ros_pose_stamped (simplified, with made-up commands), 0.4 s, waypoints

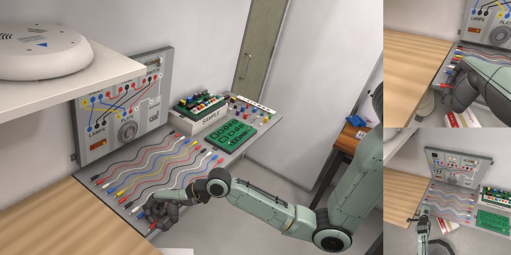R 281 466 -3, -29 39 -88, 80 59 0, 0, tips 23 42 128, 25 67 129, 8 53 85, -14 49 76. Base. Camera -302 610 790, 78 -29 -55, -26 -96 13
pose: {position: {x: 0.2813, y: 0.4658, z: -0.0035}, orientation: {x: -0.437, y: -0.864, z: -0.111, w: 0.223}}
gripper: {position: 0.0000}
thumb: {thumb_x: 0.0225, thumb_y: 0.0421, thumb_z: 0.1278}
index: {index_x: 0.0248, index_y: 0.0673, index_z: 0.1293}
middle: {middle_x: 0.0079, middle_y: 0.0526, middle_z: 0.0851}
ring: {ring_x: -0.0135, ring_y: 0.0486, ring_z: 0.0756}
base: {forward: 0.0000, left: 0.0000, turn_left: 0.000}

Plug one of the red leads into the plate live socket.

pose: {position: {x: 0.2833, y: 0.4653, z: 0.0274}, orientation: {x: -0.442, y: -0.858, z: -0.122, w: 0.232}}
gripper: {position: 0.0006}
thumb: {thumb_x: 0.0223, thumb_y: 0.0440, thumb_z: 0.1280}
index: {index_x: 0.0251, index_y: 0.0654, index_z: 0.1294}
middle: {middle_x: 0.0080, middle_y: 0.0527, middle_z: 0.0797}
ring: {ring_x: -0.0135, ring_y: 0.0496, ring_z: 0.0715}
base: {forward: -0.0001, left: 0.0000, turn_left: 0.000}
